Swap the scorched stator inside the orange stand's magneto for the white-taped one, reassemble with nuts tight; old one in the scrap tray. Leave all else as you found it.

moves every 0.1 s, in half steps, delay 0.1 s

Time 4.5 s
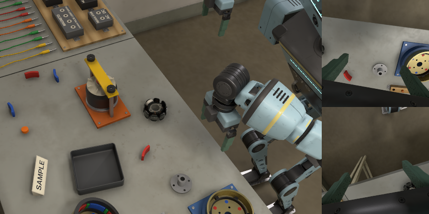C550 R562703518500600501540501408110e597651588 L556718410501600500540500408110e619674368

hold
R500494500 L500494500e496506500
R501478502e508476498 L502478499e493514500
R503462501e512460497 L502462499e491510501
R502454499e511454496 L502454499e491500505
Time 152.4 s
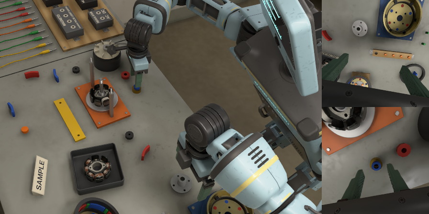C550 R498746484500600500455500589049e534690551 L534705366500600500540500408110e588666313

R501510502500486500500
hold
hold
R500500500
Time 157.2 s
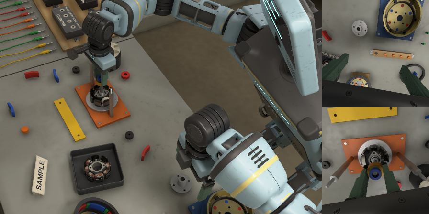C550 R468728467500600500440500580031e516685526 L534706366500600500540500408110e588666313

R500510500
R500510500
R500512500
R500512500
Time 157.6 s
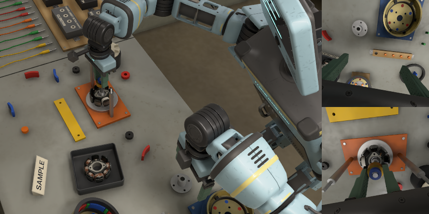C550 R468731467501600500440500580031e516686526 L534706366500600500540500408110e588666313

R500510500
R500508500
R500510500
R501512502
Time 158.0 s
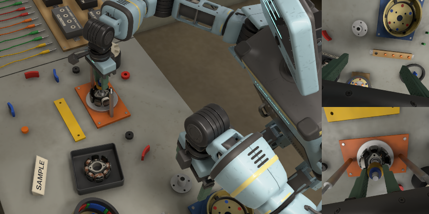C550 R468733467500600500440500580031e516687526 L534706366500600500540500408110e588666313

R501510502
R500510500
R500510500
R500510500
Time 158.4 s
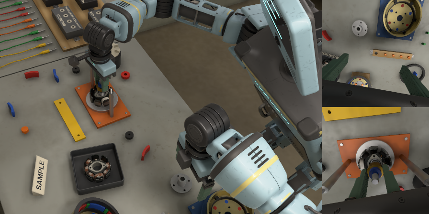C550 R468736468500600500440500580031e516688527 L534706366500600500540500408110e588666313

R500510500
R500510500
R500510500
R500510500
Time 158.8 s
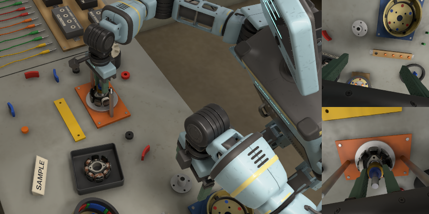C550 R468738468500600500440500580031e516688527 L534706366500600500540500408110e588666313

R500512500
R500510500
R500510500
R500510500
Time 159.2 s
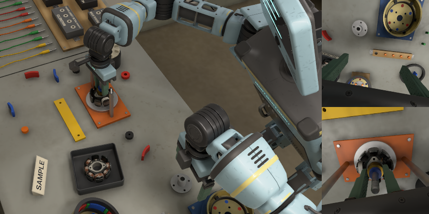C550 R468740467500600500440500580031e516689527 L534706366500600500540500408110e588666313

R500512500
hold
R500500500
hold
hold
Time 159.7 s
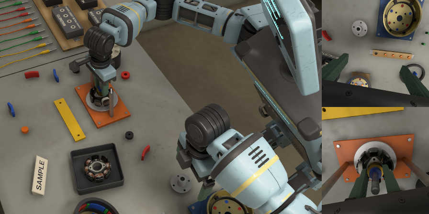C550 R468740467500600500440500580031e516690527 L534706366500600500540500408110e588666313

hold
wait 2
R500500500500548500500
R500500500498594501500
R500500500501612502500e500498500
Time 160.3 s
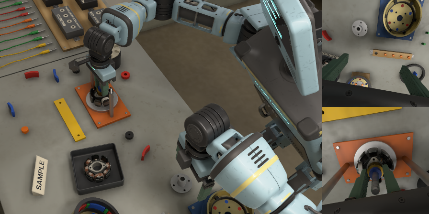C550 R468740467500600500461500592031e516690527 L534706366500600500540500408110e588666313

R500500500501612502500
R500500500501612502500
R500500500501612502500e500500500
R500500500501614502500
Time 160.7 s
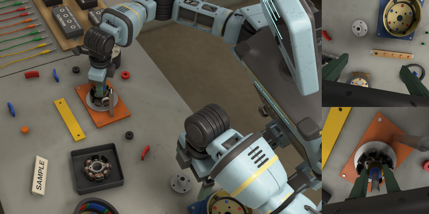C550 R468740467500600500552500586031e516690527 L534706366500600500540500408110e588666313

R500500500501612502500
R498500501501612502500e500498500
R498500501501612502500
R498500501499614503500
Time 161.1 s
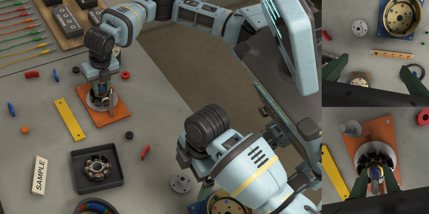C550 R468740467500600500598500518031e516690527 L534706366500600500540500408110e588666313

R499500503499614503500e502500503
R499500503501612502500
R501500502501612502500e501496502
R501500502501614502500
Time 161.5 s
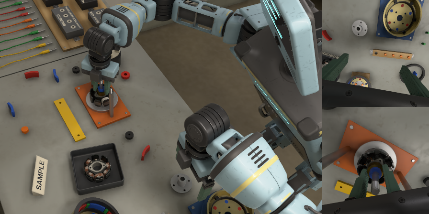C550 R468740467500600500579500438031e516690527 L534706366500600500540500408110e588666313

R501500502501614502500
R501500502501614502500e501500502
R501500502501614502500
R501500502501612502500
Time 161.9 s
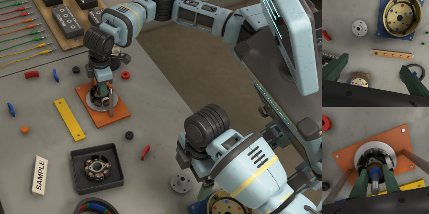C550 R468740467500600500516500401031e516690527 L534706366500600500540500408110e588666313

R501500502501614502500e501498502
R501500502501614502500
R501500502501612502500
R501500502501612502500e501498502
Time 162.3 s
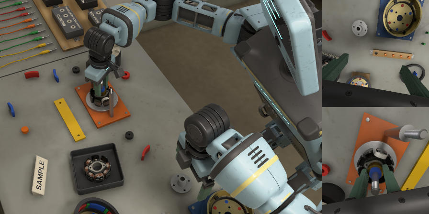C550 R468740468500600500429500430031e516691527 L534706366500600500540500408110e588666313

R501500502501614502500
R501500502501612502500
R500500500501606502500e500498500
R500500500501580502500
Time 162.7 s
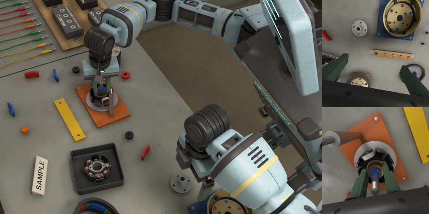C550 R468740468500600500400500505031e516691527 L534706366500600500540500408110e588666313

R500502500498550501518
R500500500500522500500
hold
R500500500
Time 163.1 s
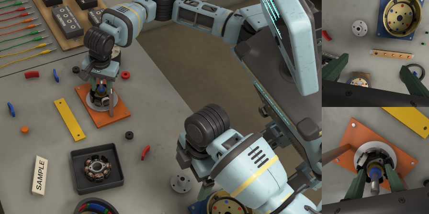C550 R468740468501600500404501528049e516691527 L534705366500600500540500408110e588666313

R500500500500492500500
R500500500500450500500
R500500500500406500500
R500500500500388500500e501496502
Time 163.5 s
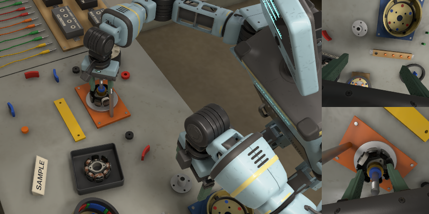C550 R468740468500600500400500503049e516691527 L534706366500600500540500408110e588666313

R500500500500384500500
R500500500500384500500
R500502500500384500500e500498500
R500500500500384500500
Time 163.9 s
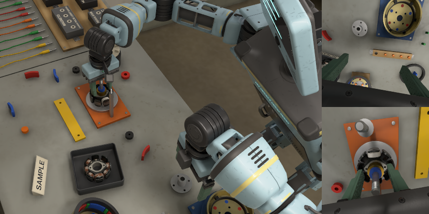C550 R468740468500600500433500426049e516691527 L534706366500600500540500408110e588666313

R500498500500382500500
R500500500502382499500
R500500500502384499500e499496498
R500502500500384500500
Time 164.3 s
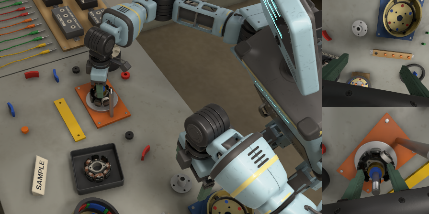C550 R468740468500600500525500403049e516691527 L534706366500600500540500408110e588666313

R500500500500382500500
R500500500502382499500e499496498
R500500500502388499500
R500500500500420500500
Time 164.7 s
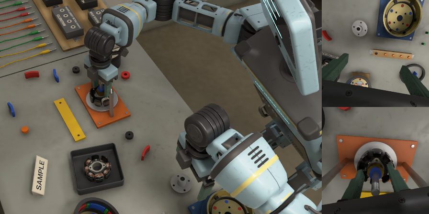C550 R468740468500600500585500448049e516690527 L534706366500600500540500408110e588666313

R500500500500454500460
R500500500500478500460
R500500500500492500460
R500500500500500500469
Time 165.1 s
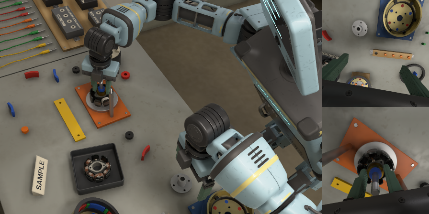C550 R468740468500600500597500478031e516690527 L534706366500600500540500408110e588666313

R500500500500510500500
R500500500500550500500
R500500500500592500500e500496500
R500500500500612500500
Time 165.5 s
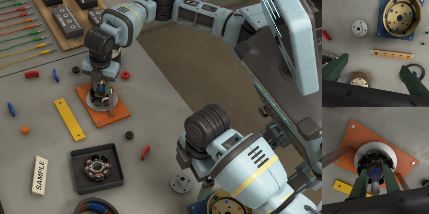C550 R468740468500600500584500445031e516690527 L534706366500600500540500408110e588666313

R500500500498616501500
R500500500498616501500e501500502
R500500500500618500500
R498500501500618500500
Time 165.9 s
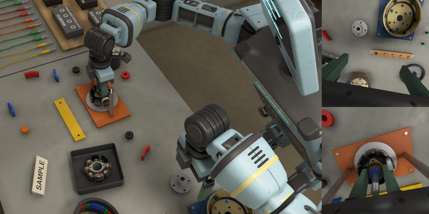C550 R468740467500600500522500402031e516691527 L534705366500600500540500408110e588665313

R498500501498616501500e502500503
R498500501501616502500
R498500501501618502500
R498500501499618503500e502500503
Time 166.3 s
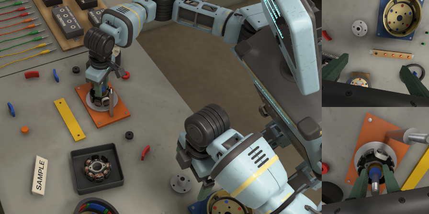C550 R468740467500600500439500421031e516691527 L534706366500600500540500408110e588665313

R499500503501618502500
R499500503501616502500e502498503
R499500503501612502500
R499500503501582502500
